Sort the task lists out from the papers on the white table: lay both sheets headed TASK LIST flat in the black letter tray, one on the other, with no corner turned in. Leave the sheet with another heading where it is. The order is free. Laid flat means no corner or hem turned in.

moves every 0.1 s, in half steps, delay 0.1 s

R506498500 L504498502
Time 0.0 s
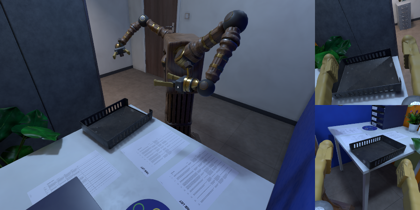C531 R432586572526507404405522476100e476533645 L503577439419507558559504581100e585518444

R503494500 L504496499
R503486500e479512484 L503488500e485492484
R503474500e479500484 L503476500e485480484
R504462502e479484484 L503462500e483466483
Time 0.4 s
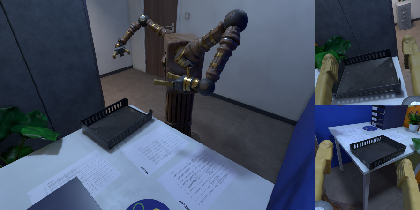C531 R432585572526507404405522476100e477532645 L504576439419507558559504581100e585517445

R504450502e481474485 L504450499e485454484
R504436502e482464484 L504438499e486444488
R503430500e483460485 L504434499e485442490
R503434500e482462484 L504436499e486442488
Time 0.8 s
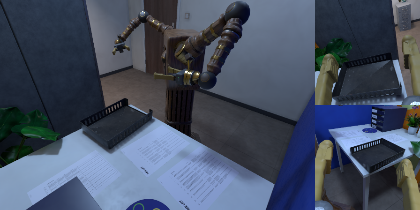C531 R432577572526507404405522476100e477525646 L504568439419507558559504581100e585510445

R504436502e481464485 L504436499e485444487
R504438502e479464484 L503438500e483444485
R506442500e479466484 L503442500e483446483
R506442500e478468482 L504444499e483446483
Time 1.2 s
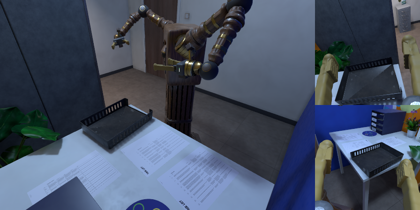C531 R432567572526507404405522477100e477515646 L503558439419507559559503581100e586500445

R504442499e478468482 L504442499e485446484
R503440500e478468482 L504442499e485446484
R503444500e478468482 L504444499e483446483
R504444502e476470484 L504444499e483446483
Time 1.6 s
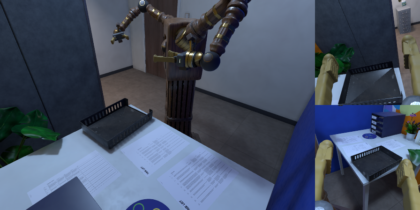C531 R432557572526507404405522476100e477506646 L503549439419507558559504581100e586491446

R504442502e478468482 L506442497e485446484
R504442502e478468482 L504444499e483446483
R506442500e478468482 L504444499e483446483
R506444500e478468482 L504442499e483446483
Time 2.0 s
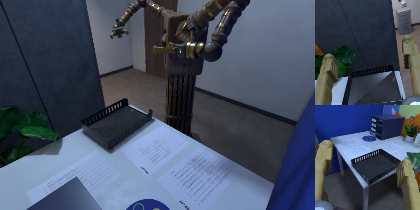C531 R432549572526507404405522476100e477497646 L503540439419507558559504581100e586482446

R504442499e478468482 L504442499e483446483
R503444500e475470482 L504444499e482448481
R504450502e474474481 L504452499e481450477
R504462502e474484481 L504464499e482460476
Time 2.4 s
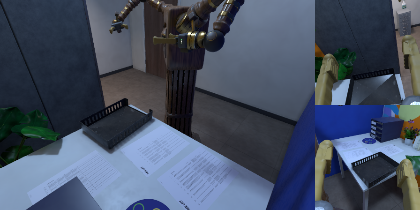C531 R432540572526507404405522476100e477488646 L503531439419507558559504581100e586473446

L504478499e481476474
hold
hold
hold
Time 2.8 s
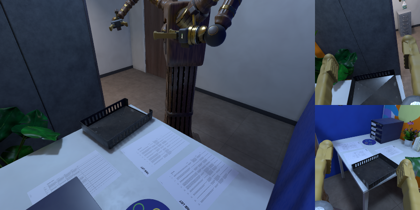C531 R432536572526507404405522476100e477482646 L503527439419507558558504581100e585467445

hold
hold
hold
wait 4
L504500499
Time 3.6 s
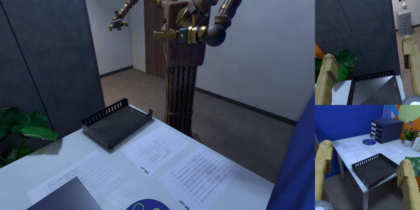C531 R432536572526507404405522476100e477482646 L503527439419507558559504581100e585467444

L506508497500498497500
L512526492500496492500e486512480
L519554482499492482500e491520476
L529586472498488472500e495528469
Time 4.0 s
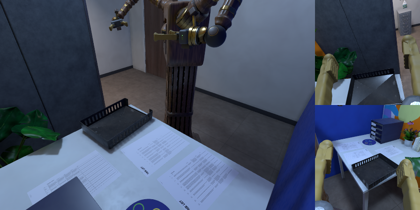C531 R432536572526507404405522476100e477482646 L504530438419509557558502582100e585468444

L540618464498484460500e498536463
L555650459496482449500e501544460
L573680455494478439500e502554456
L594706454493476429500e505560456
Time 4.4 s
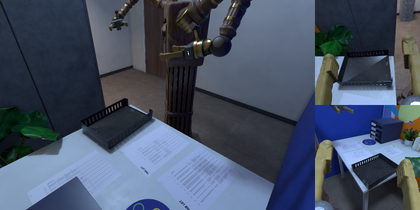C531 R432536572526507404405522476100e477482646 L510549433418527550550491586100e588473441

L620728458491474421500e503566453
L645742464487476413500e500572453
L672748469480478409500e493574452
L694744472472482407500e487576452
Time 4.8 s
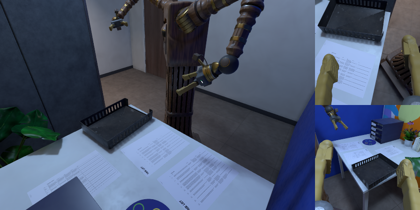C531 R432536572526507404405522476100e477482646 L529586427431562537530478593100e591484436

L711728472465486406500e479576451
L721704468458494410500e473578451
L719674457450502418500e464576451
L706640444442512428500
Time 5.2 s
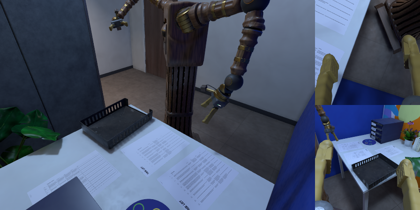C531 R432536572526507404405522476100e477482646 L561623423468593520513483598100e593498431

L681606429436522439500e440566446
L649574416433532453500e432560446
L611546405433540470500e422558444
L566522401437546486500e418550446
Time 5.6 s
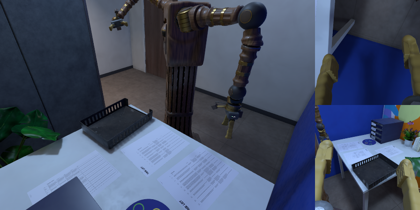C531 R432536572526507404405522476100e477482646 L590641414500599489523511597100e592511427

Re476526481 L526504406443552501500e409544446
Re478526482 L492490416452554513500e408540450
L468480431460554522500e411536455
L450474448471552528500e420530463
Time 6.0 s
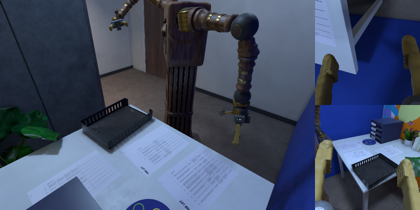C531 R432536572526507404405522476100e477482646 L594642400493591460548538579100e585519422

L443472463479550531500e430524470
L443472477487544529500e437516474
L447472487492538527500e443512477
L456474495497532525500e450504482
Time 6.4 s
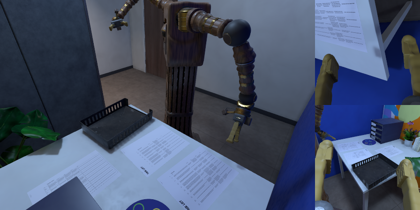C531 R432536572526507404405522476100e477482646 L585637394468584455559554559100e577524418

L466480499500524520500e454504483
L477486499500516514500e458502485
L489492500500510508500
L496498498
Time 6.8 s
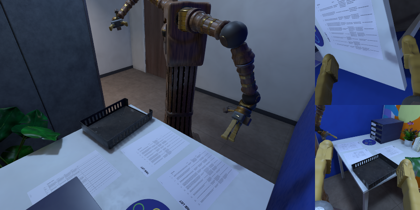C531 R432536572526507404405522476100e477482646 L579634394454579460561561551100e574525417

hold
hold
hold
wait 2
L506502497
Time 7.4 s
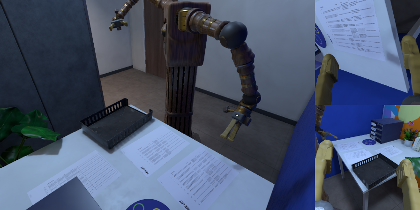C531 R432536572526507404405522476100e477482646 L579634394453579461561562550100e574525417

L507502496
hold
hold
hold
